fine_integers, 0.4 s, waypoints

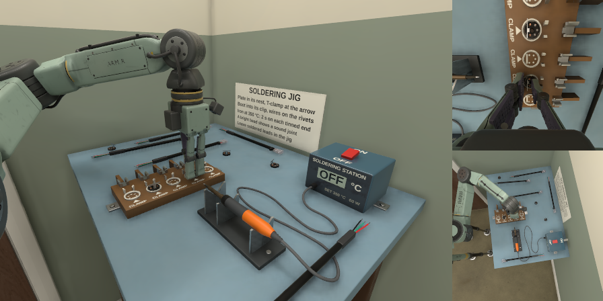R 588 61 45, 0 0 -100, 8 100 0, 14. Base. Camera 325 -343 283, 62 68 -38, 74 -68 0
58842,6095,4482,1219,31379,31,1404,0,0,0

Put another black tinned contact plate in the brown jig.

58849,6094,5591,1199,31363,15,3600,8,19,-3
